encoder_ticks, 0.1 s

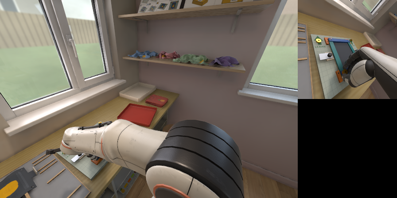R joints -15 -11 132 -55 48 62, 512 34 866, -2 -1 -100, 85 -53 -1, 15, tips 22 48 176, 34 86 178, 9 83 177, -14 60 80, -31 59 72. Torso joints 359. Base. Camera 7 94 1452, 64 -59 -49, -68 -73 0
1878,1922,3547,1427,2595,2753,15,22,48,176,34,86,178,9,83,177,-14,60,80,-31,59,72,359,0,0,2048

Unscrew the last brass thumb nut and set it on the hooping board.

1925,1889,3577,1535,2472,2589,0,24,69,169,32,75,174,9,74,173,-14,62,79,-30,59,72,359,0,0,2048
